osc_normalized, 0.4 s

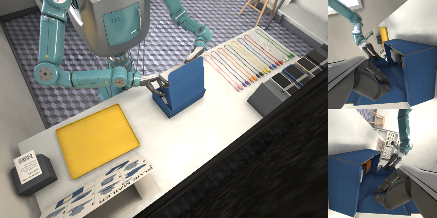R 543 -37 125, 83 26 -49, -22 96 14, 0, tips 16 37 123, 21 49 125, 4 51 122. L 547 157 124, 83 -27 -49, 23 96 -14, 0, tips 17 -38 123, 21 -50 125, 5 -52 122. Base. Camera 928 -398 890, -36 34 -87, 61 79 6

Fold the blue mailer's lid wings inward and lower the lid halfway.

[-0.053, -0.016, -0.116, 0.081, -0.298, 0.182, 1.00, 0.000, 0.000, 0.000, 0.000, 0.000, 0.000, 0.000, 0.000, 0.000, -0.062, 0.016, -0.114, -0.023, -0.216, -0.052, 1.00, -0.005, 0.007, -0.001, 0.000, 0.000, 0.000, 0.000, 0.000, 0.000, 0.000, 0.000, 0.000]
